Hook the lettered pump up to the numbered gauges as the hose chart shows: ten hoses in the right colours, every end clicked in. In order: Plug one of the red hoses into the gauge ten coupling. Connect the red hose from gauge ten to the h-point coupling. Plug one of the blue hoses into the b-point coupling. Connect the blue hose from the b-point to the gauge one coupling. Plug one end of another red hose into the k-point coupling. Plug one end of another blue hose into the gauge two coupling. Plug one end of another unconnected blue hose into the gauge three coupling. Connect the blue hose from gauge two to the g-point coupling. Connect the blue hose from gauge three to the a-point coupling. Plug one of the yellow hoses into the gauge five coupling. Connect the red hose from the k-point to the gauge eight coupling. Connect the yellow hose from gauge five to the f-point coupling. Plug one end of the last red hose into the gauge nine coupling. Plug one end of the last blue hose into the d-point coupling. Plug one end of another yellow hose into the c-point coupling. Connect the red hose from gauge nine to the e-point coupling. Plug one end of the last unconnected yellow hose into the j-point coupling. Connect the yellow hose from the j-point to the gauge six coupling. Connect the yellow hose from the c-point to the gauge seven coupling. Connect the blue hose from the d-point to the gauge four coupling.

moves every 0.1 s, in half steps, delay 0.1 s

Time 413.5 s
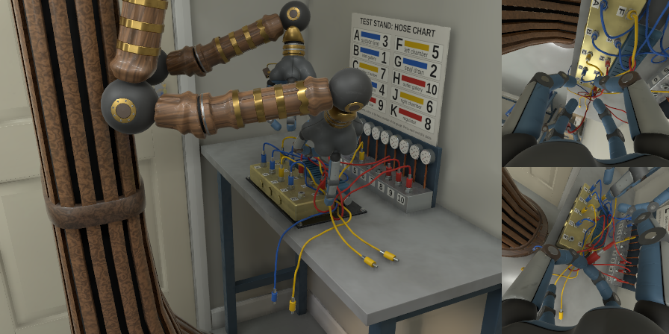C523 R540610539491571570599500513000t500491661i615500677m500509661r385500677e442566492 L527606584495595468509532594052t500536679i536500679m500464679r464500679e430570610

L503474496480476505500
L503476496483478506500
L506476497483478508500
L506474497481478509500
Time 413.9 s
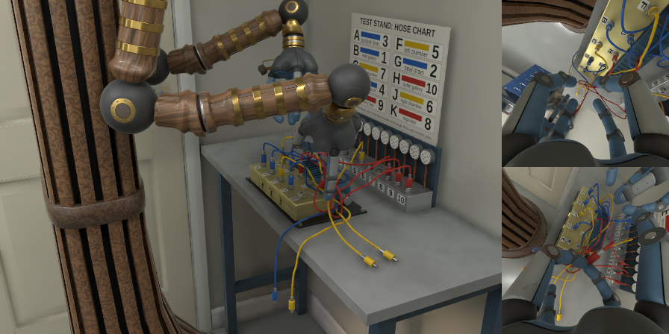C523 R540609540491571570599500513000t500491661i615500677m500509661r385500677e442566492 L528600582498589455490544589052t500536679i536500679m500464679r464500679e430570611

L503474496481480509500
L503474496481480509500
L505474495483480508500
L505474495483480510500
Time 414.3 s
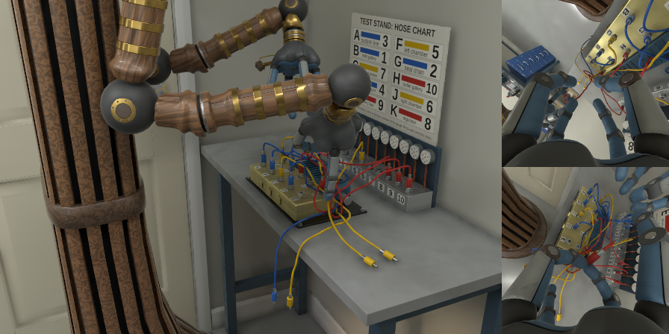C523 R540609540491571570599500513000t500491661i615500677m500509661r385500677e442566492 L530594581500582443473555579052t500536679i536500679m500464679r464500679e431570611

L503476496483482510500
L503476496483482512500
L503474496483482512500
L503474496483484512500
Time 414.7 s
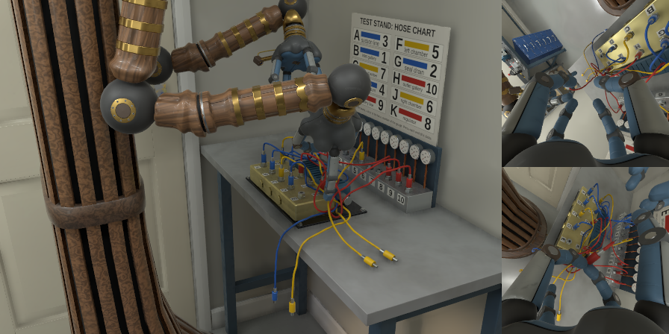C523 R540609540491571570599500513000t500491661i615500677m500509661r385500677e442566492 L532588579502575434457561567052t500536679i536500679m500464679r464500679e432570612

L503476496483484512500
L505476495485484512500
L505474495487486512500
L505474495487486512500
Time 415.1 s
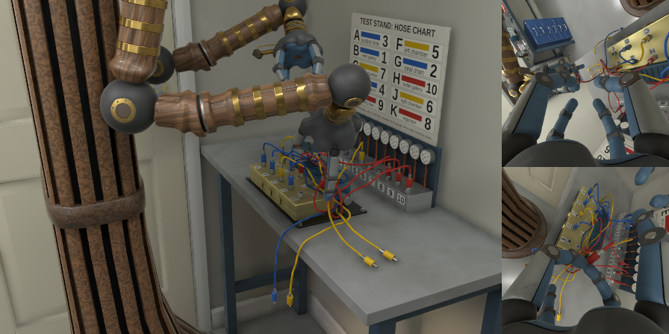C523 R540609540491571570599500513000t500491661i615500677m500509661r385500677e442566492 L533583578504567426443562554052t500536679i536500679m500464679r464500679e433570612

L505474495485486512500
L503474496487484512500
L503478492487484512500
L504492481489488510500
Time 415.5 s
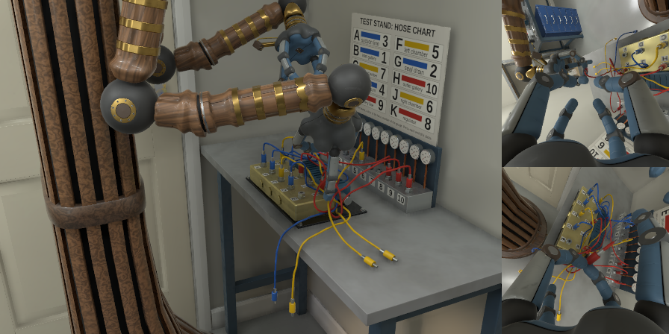C523 R540609540491571570599500513000t500491661i615500677m500509661r385500677e442566492 L535577576507561421431560540052t500536679i536500679m500464679r464500679e434570613

L506506471491490507500
L505520465495492505500
L505528461496492503500
L503534459
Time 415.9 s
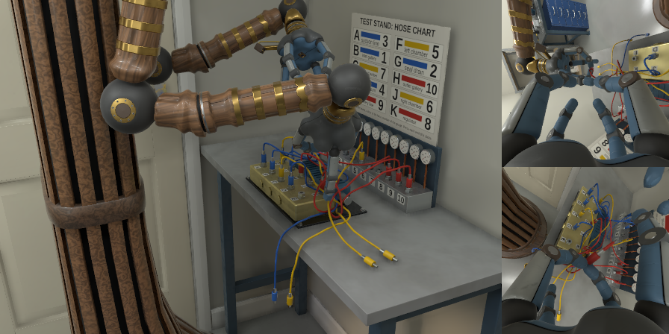C523 R540609540491571570599500513000t500491661i615500677m500509661r385500677e442566492 L537579570510557418425558532052t500536679i536500679m500464679r464500679e432570612

L503538459
L503538461
L503538461
L502534467
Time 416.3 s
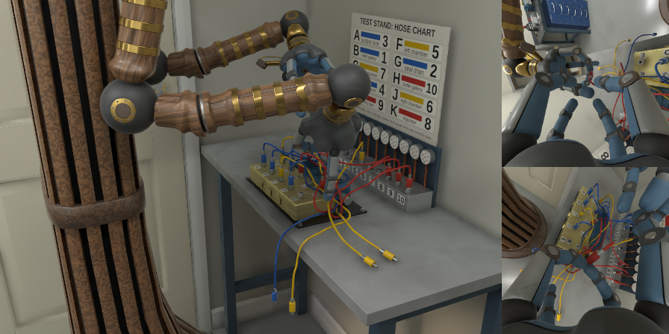C523 R540609540491571570599500513000t500491661i615500677m500509661r385500677e442566492 L538588560510556418425558530052t500536679i536500679m500464679r464500679e429570611

L501526474
L499520480
L498516484
L499508490
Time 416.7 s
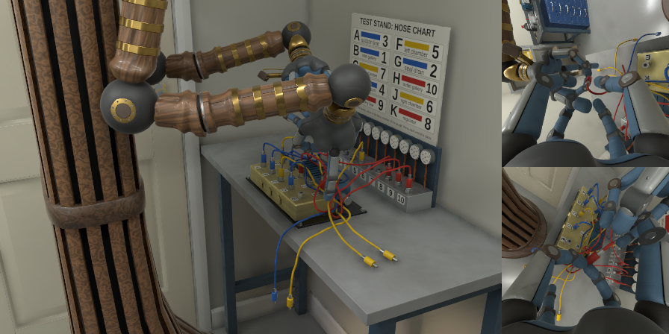C523 R540609540491571570599500513000t500491661i615500677m500509661r385500677e442566492 L539594555510556418425558530052t500536679i536500679m500464679r464500679e428570611

L497504494
hold
hold
hold
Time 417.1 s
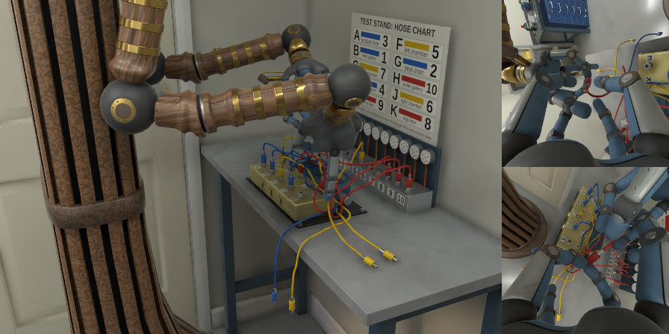C523 R540609540491571570599500513000t500491661i615500677m500509661r385500677e442566492 L539595553511556418425559530052t500536679i536500679m500464679r464500679e428570610

L498500498
L500512486t500495500i495500500m500505500r505500500
L501524474
L500528470t500495500i495500500r505500500
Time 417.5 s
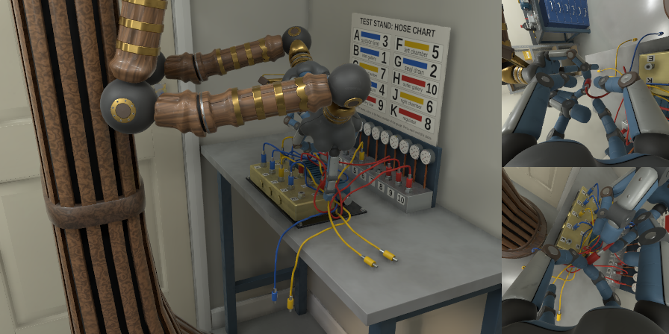C523 R540609540491571570599500513000t500491661i615500677m500509661r385500677e442566492 L539597551511556418425559530048t500533679i534500679m500466679r466500679e428570610

L500524472t500495500i495500500m500505500r505500500
L499518480t500495500i495500500m500505500r505500500
L498512488t500495500i495500500m500505500r505500500
L497506494t500495500i495500500m500505500r505500500
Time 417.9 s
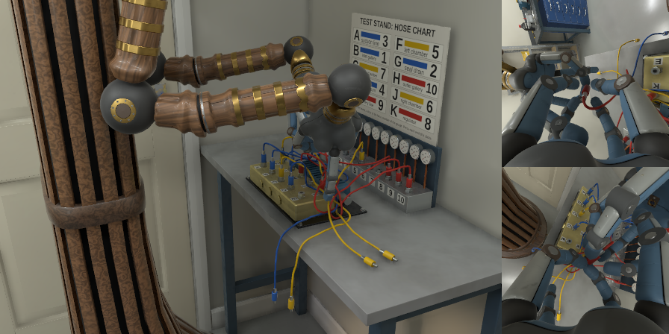C523 R540609540491571570599500513000t500491661i615500677m500509661r385500677e442566492 L540602546511556418425559530036t500527679i528500679m500472679r472500679e428570610

Lt500495500i495500500m500505500r505500500
Lt500495500i495500500m500505500r505500500
Lt500495500i494500500m500505500r505500500
Lt500495500i494500500m500505500r506500500
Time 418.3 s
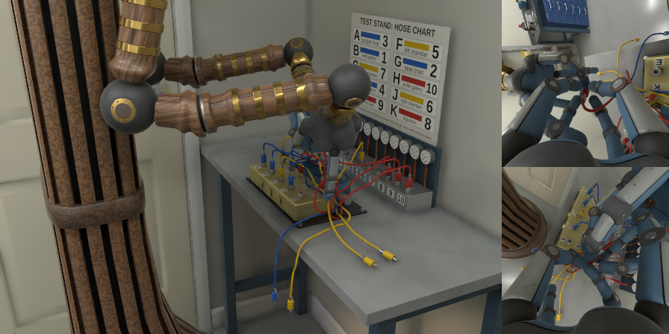C523 R540609540491571570599500513000t500491661i615500677m500509661r385500677e442566492 L540603545511556418425559530024t500521679i523500679m500477679r477500679e428570610

Lt500495500i494500500m500505500r506500500
Lt500495500i494500500m500506500r506500500
Lt500495500i494500500m500506500r506500500
Lt500500499i498500499m500506499r507500499
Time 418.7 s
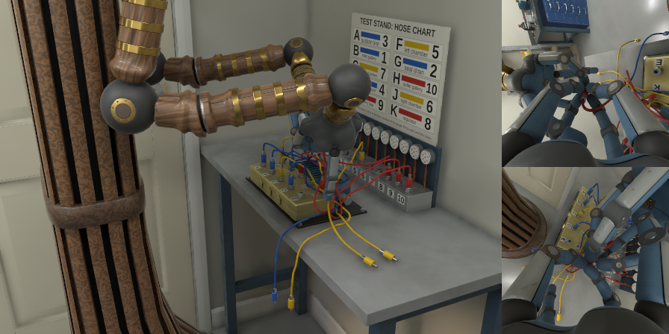C523 R540609540491571570599500513000t500491661i615500677m500509661r385500677e442566492 L539603545511556418425559530013t500516679i517500680m500483679r483500680e428570610

Lt500501499m500501499r505500499
Lt500487493i481500489m500518489r518500489
Lt500477488i468500480m499530480r530500479
Lt500476486i465500477m499532478r532500476
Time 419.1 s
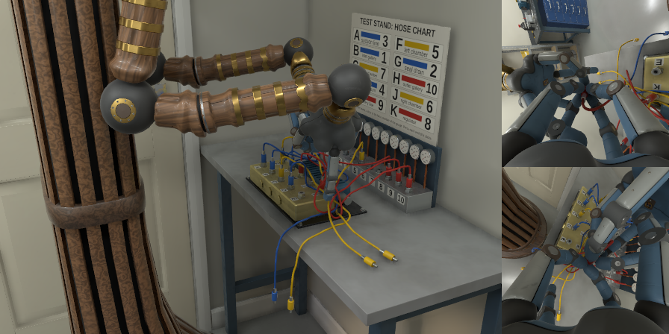C523 R540609540491571570599500513000t500491661i615500677m500509661r385500677e442566492 L540603545511556418425559530010t500514678i516500679m501485679r486500679e428570610

hold
Lm500532478r531500477
hold
hold
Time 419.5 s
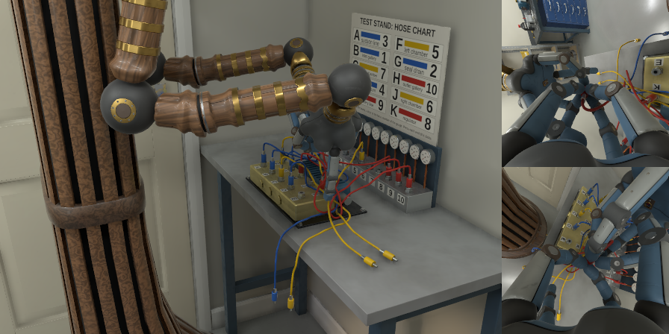C523 R540609540491571570599500513000t500491661i615500677m500509661r385500677e442566492 L539603545511556418425558530008t500513678i515499679m500485679r487500679e428570610

R498500500t500509492m500485487
Rt500501499m500498499
R498502500t500499500m500501500
R497504496t500498500m500502500
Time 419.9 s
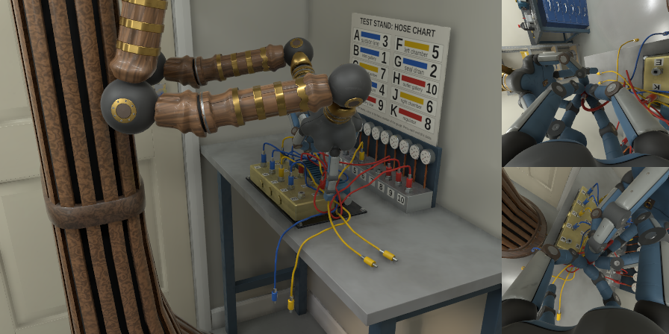C523 R540609540491571570599499513000t500491662i615500677m500509661r385500677e442566492 L539603545511556418425558531008t500513679i515500679m500485679r486500679e428570610

R500514482t500498500m500502500
R502520467t500497500m499503500
R504500451t500493500i512500494m500507500r489500494
R506476441t500493501i519500489m500507501r483500491
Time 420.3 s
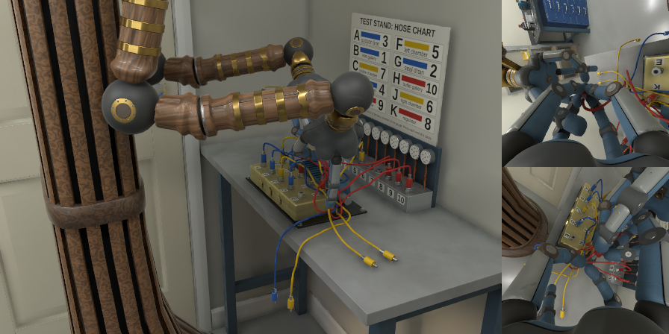C523 R541612535491571570599500513004t500488661i615500677m500512661r385500677e443566492 L540603545511556418425559530008t500513679i515499679m500485679r486500679e428570610

R508466440i520500488r480500489
R507466447i518500488r482500488
R503474459i514500490r488500490
R502482473i509500493m500501501r491500492
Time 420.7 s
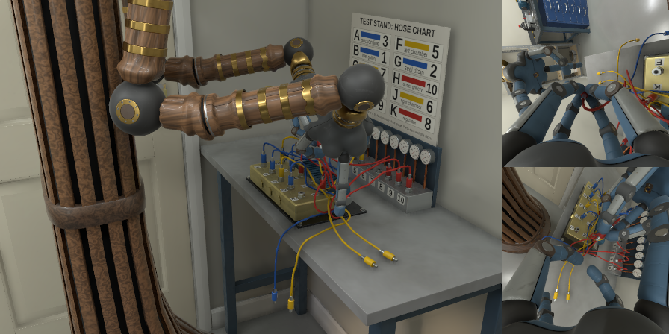C523 R543605522492571570599499512017t500482662i639500664m500518662r362500665e446567492 L540603545511556418425559530008t500513679i515499679m500485679r486500679e428570610

R500488486r494500495
R497494494i501500499r496500497
R496496499i503500497
hold
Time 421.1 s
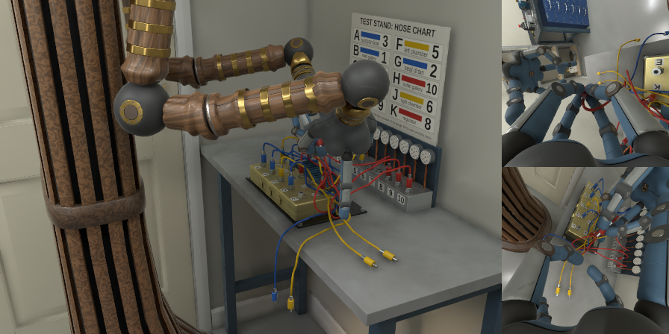C523 R543603519491571570599499513017t500482662i643500660m500518663r355500658e448568492 L540603545511556418425559530008t500513679i515499679m500485679r486500679e428570610

Rr500500499
R498500502
Rr499500499
L496500503504506497500
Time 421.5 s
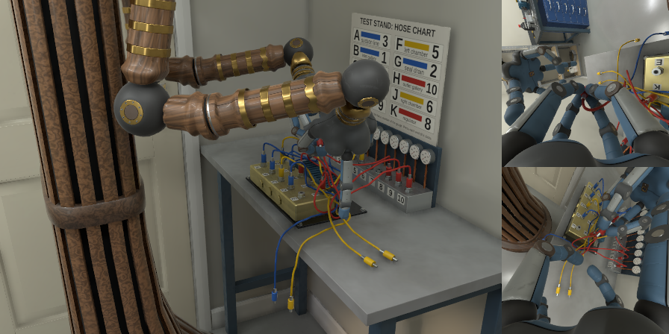C523 R543603519491571570599500513017t500482662i643500660m500518663r355500658e448568492 L540603545511556418425559530008t500513679i515499679m500485679r486500679e428570610

L495502505509514495500
L495504505515520492500
L495506505519524489500
L493506505519526489500t500477485i465501475m500534476r533500476
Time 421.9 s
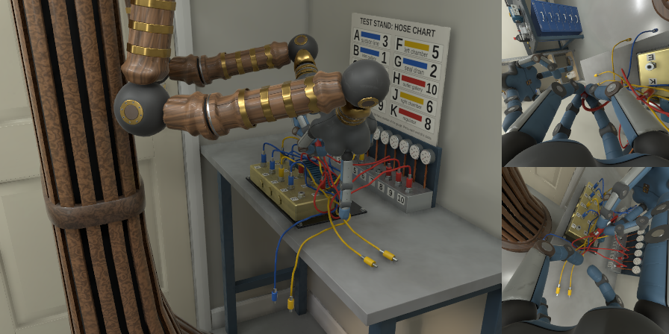C523 R543603519491571570599499513017t500482662i643500660m500518663r354500657e448568492 L539604546504562422432559543008t500513679i515499679m500485679r486500679e431570610

L493506505521526489500t500474482i462501471m500537472r537500471
L493504505521528489500t500472480i458500467m500541468r540500467
L493506505521528489500t500471478i457500464m500542466r542500465
L493506505521526489500t500473481i460501469m500539470r538500470
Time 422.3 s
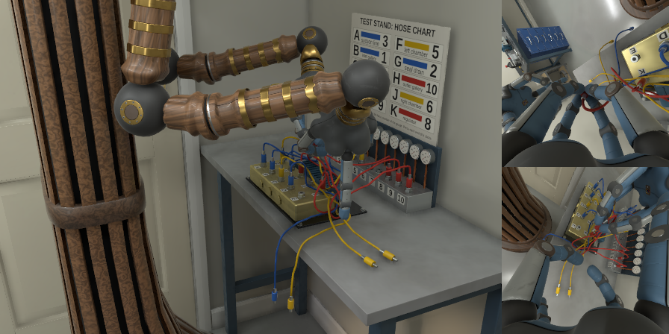C523 R543603519491571570599500513017t500482662i643500660m500518663r354500657e448568492 L537606548495573432449556565008t500513678i514499679m500485679r487500679e438570609

L491506505521526489500t500471479i457501465m500542466r541500466
L493506505523528489500t500473481i459501468m500540469r539500469
L493506505523528489500t500478486i466501476m500533477r532500477
L490506503521528489500t500476484i464501473m500535474r535500474
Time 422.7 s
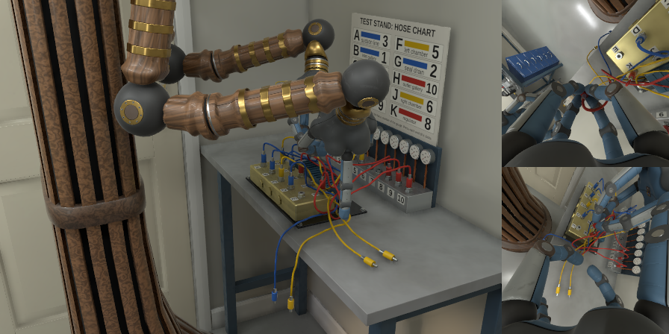C523 R543603519491571570599500513017t500482662i643500660m500518663r354500657e448568492 L536608549489584447469548582008t500513678i514499679m500485679r487500679e443569608

R498500500 L491506505521528489500t500473481i460501469m500539470r538500469
R505512493494496497500 L493506505521526489500t500476484i463500473m500536474r535500474
R512526484487492494500 L493508505520526487500t500477485i465500475m500534476r534500475
R521538479481488490500 L490508503520528487500t500476484i464501473m500535474r535500474
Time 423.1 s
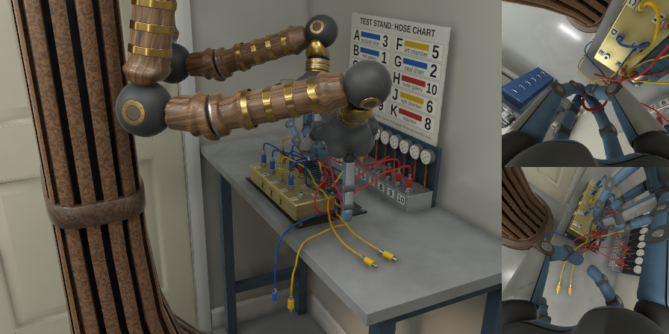C523 R544605517491573568599498515017t500482662i643500660m500518663r354500657e449568492 L535610550488592463491536593008t500513678i514499679m500485679r487500679e446568607

R527546472476486487500 L490506503521528489500t500473481i460501469m500539470r538500469
R526552470472486488500 L491506505521526489500t500471479i457501465m500542466r542500465
R528554470472486486500 L491508505521526489500
R528554470472484486500 L488508504521528489500
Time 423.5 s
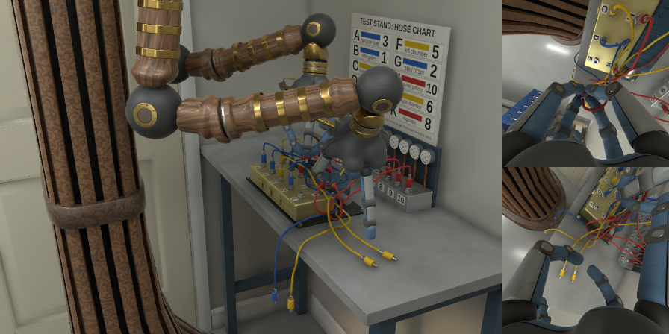C523 R550617511491585553596494526017t500482662i643500660m500518663r354500657e454569491 L533613552490597480514521597008t500513678i514500679m500485679r487500679e447568605

R528556468470484486500 L491512505521526489500
R528556468470484484500 L494532513516524496500
R530554470470486484500 L496552519511522505500
R531556472472486484500 L496558519503514510500
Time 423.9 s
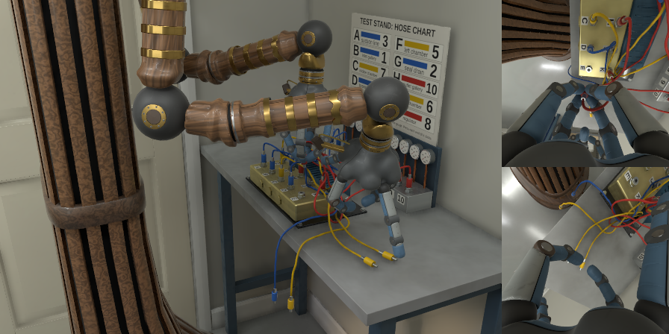C523 R557630502495594533591491540017t500482662i643500660m500518663r354500657e457569490 L532619554492600495534508594008t500513678i514500679m500485679r487500679e446568604

R528556470472484486500 L496556515495504511500
R527552472472486486500 L495546509495500507500t500473481i459500468m500540469r539500469
R525546474476488485500 L496534503t500478486i466500476m500533477r532500477
R515536480480490489500 L496520501t500479486i467501477m500532478r531500477
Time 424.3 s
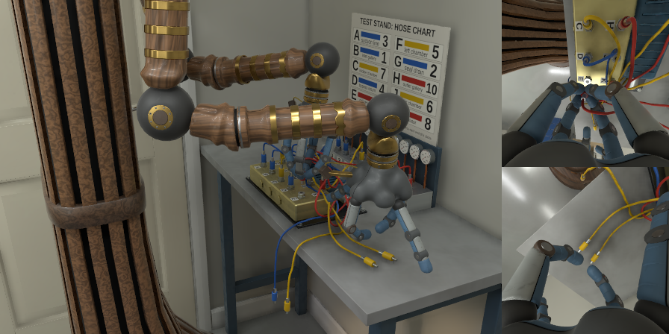C523 R564643495501599513585492552017t500482662i643500660m500518663r354500657e459569490 L532630557485599494537511592008t500513678i514499679m500485679r487500679e448568605

R510526485485494492500 L496510501
R505516491491496493500 L496502501
R500510498 L498500500500500500500
L498498500
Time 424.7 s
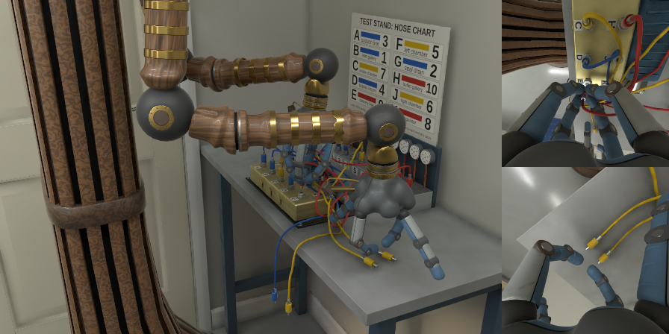C523 R567649492506600504582493557017t500482662i643500660m500518663r354500657e459569489 L532633557485599494537511592008t500513678i514500679m500485679r487500679e447568605

hold
hold
hold
R493520509 L496508501500500498500
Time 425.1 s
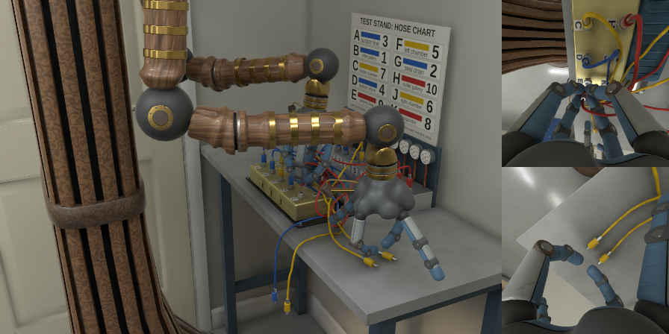C523 R567649492506600504582493557017t500482662i643500660m500518663r354500657e459569489 L532633557485599494537511592008t500513678i514500679m500485679r487500679e448568605

R488542516 L496516501501500496500
R490544513 L496514501501500496500
R495534509 L496510503
R499528504 L496510503
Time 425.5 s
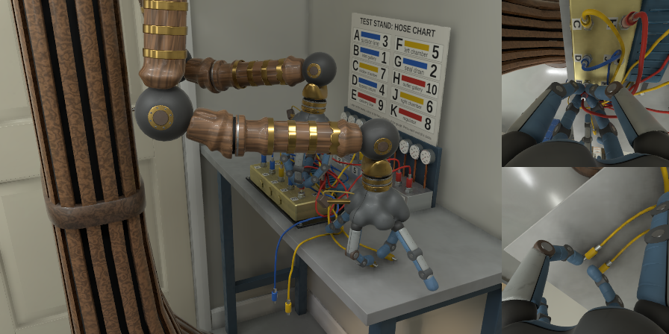C523 R566657494506600504582493557017t500482662i643500660m500518663r354500657e458569489 L531635557487599495538510592008t500513678i514500679m500485679r487500679e446568605

R498524502 L498510500
R498514500 Lt500477485i465500475m500534476r533500476
Ri504500496 Lt500474483i462500471m500537472r536500472
Rt500499501i505500495 Lt500472480i458500467m500541468r540500468
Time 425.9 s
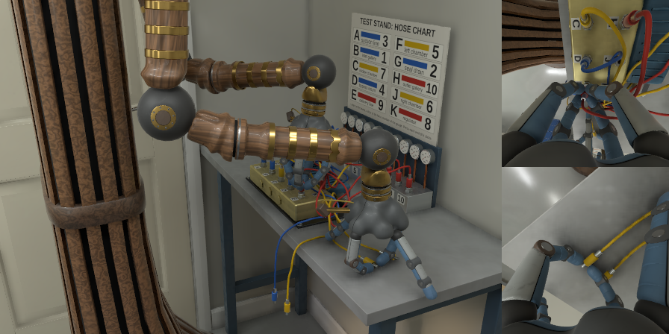C523 R566662495506600504582493557017t500482662i643500660m500518663r354500657e460569490 L531637557487599495537510592008t500513678i514499679m500485679r487500679e446568605

Lt500471479i457501465m500542466r541500466
Rt500502501i503500497m500497500
Rt500504501i502500498m500495500 L498506502
Rt500504501m500495500 L498510502
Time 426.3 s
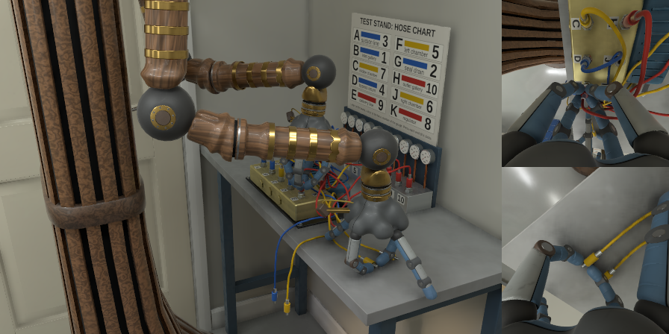C523 R566662494506600504582493557015t500483662i644500659m500517663r354500657e459569490 L531637557487599495538510592008t500513678i514499679m500485679r487500679e446568605

Rt500504501m500495500 L498512500
Rt500503498i502500498m500494496r501500501 L498514500
Rt500510492i499500501m500483487r506500505 L496516503
Rt500517486i495500504m500473477r507500506 L496514503
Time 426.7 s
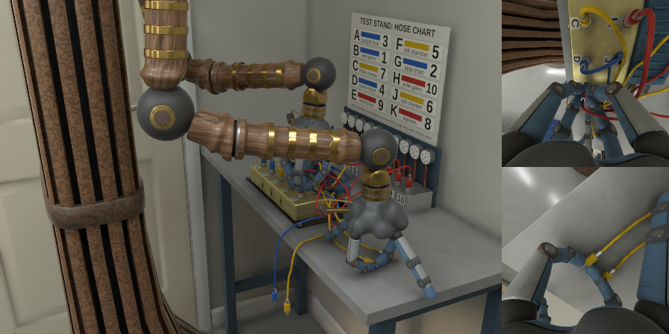C523 R566662494506600504582493557007t500487663i643500660m500513663r354500658e459569490 L532638557487599495538510592007t500512678i514499679m500485679r487500679e447568605

Rt500513490i492500507m500480484r508500506 L498512500
Rt500508494i491500507m500487490r508500506
Rt500506496i492500506m500490493r508500506
Rt500508494i492500506m500487490r508500505
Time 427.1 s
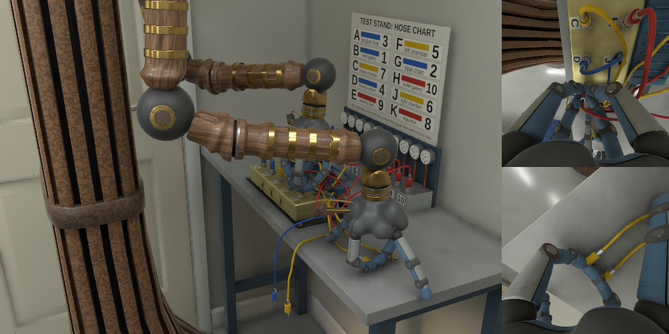C523 R566662494506600504582493557000t500490660i638500664m500508660r364500665e460569490 L532638557487599495538510592007t500512678i514499679m500485679r487500679e447568605

Rt500511492i492500506m500484487r508500505
R498496502t500513490i492500506m500481484r508500505 L496508503
R498490502t500514489m500480482r508500505 L496504503
R498486500t500514488i494500504m500479481r508500505 L498500500
